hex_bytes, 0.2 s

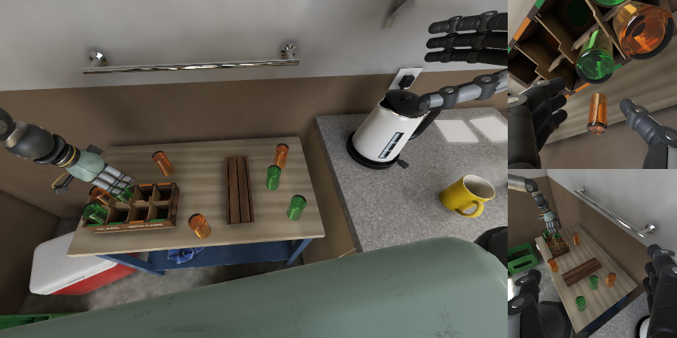R 264 164 286, -79 44 43, 45 -7 89, 126, tips 0 -75 145, 23 74 147, 0 74 147, -23 74 147. L -432 561 341, 24 95 18, -77 7 63, 67, tips 0 44 145, 23 -40 147, 0 -40 147, -23 -40 147. Base. Camera 709, 0 83 56, 100 0 0

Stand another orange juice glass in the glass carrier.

7FB80B8028008008000008008008008008008008008008008008008005EB8338317BD7F777C7EE8007EA800800800800800800800800800800800800800
